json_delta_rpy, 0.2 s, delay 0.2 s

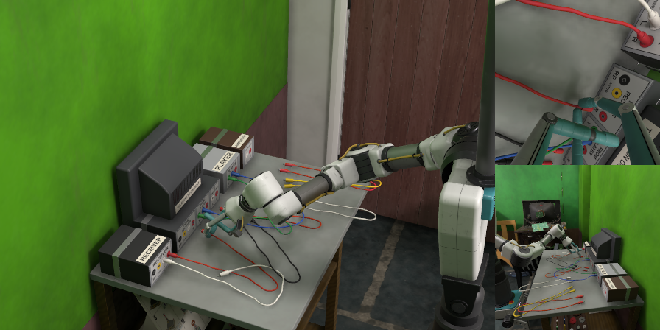R 723 -30 32, 60 -9 -79, 79 -12 61, 35, tips 0 53 154, 8 4 200, -8 4 200. Base. Camera -84 1517 1454, 34 -76 -56, -92 -40 -1

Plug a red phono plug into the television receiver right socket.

{"arm": {"position": {"x": 5.5, "y": -3.3, "z": 1.0}, "rotation": {"roll": 0.3, "pitch": 0.2, "yaw": 0.9}, "grip": 0.11}}
